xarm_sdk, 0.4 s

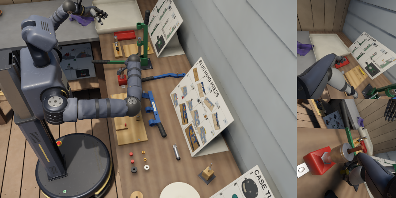R 516 146 29, 33 9 -94, -26 97 0, 10, tips 15 35 124, 24 58 125, 6 60 126, -10 43 56, -22 42 51. L 413 412 259, 68 -40 -61, -42 -90 13, 96, tips 15 12 123, 21 -106 124, 4 -106 125, -13 -107 122, -28 -104 102. Base. Camera 217 -1043 1172, 21 62 -75, 95 -31 1
right.set_servo_cartesian([516.3, 145.7, 28.9, 179.9, 19.8, -165.1])
right.set_gripper_position(85)
right.move_thumb(14.9, 34.6, 124.2)
right.move_index(23.7, 58.2, 125.4)
right.move_middle(5.7, 60.3, 126.0)
right.move_ring(-10.1, 43.2, 55.8)
right.move_little(-21.8, 41.8, 50.8)
left.set_servo_cartesian([412.6, 411.8, 259.0, 167.7, -51.3, -15.2])
left.set_gripper_position(850)
left.move_thumb(15.0, 12.0, 123.1)
left.move_index(21.1, -105.6, 124.2)
left.move_middle(3.9, -106.2, 125.3)
left.move_ring(-12.6, -106.9, 121.5)
left.move_little(-28.2, -104.4, 102.2)
base.move(0.0, 0.0, 0.0)

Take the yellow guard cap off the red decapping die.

right.set_servo_cartesian([516.4, 145.2, 22.1, 179.9, 19.9, -165.2])
right.set_gripper_position(133)
right.move_thumb(14.9, 31.1, 124.4)
right.move_index(24.2, 61.1, 125.1)
right.move_middle(5.7, 63.2, 126.0)
right.move_ring(-10.2, 43.5, 55.6)
right.move_little(-21.4, 41.7, 51.0)
left.set_servo_cartesian([412.3, 411.9, 258.9, 167.7, -51.3, -15.1])
